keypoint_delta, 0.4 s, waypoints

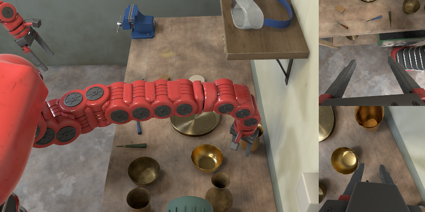R 206 1023 776, 2 99 15, 80 8 -59, 38. L -489 848 1107, 39 92 -2, -5 -1 -100, 80. Camera 2062, -5 71 70, 100 7 0

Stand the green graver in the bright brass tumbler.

R417545616491490523455506494 L499500500501500500501500500
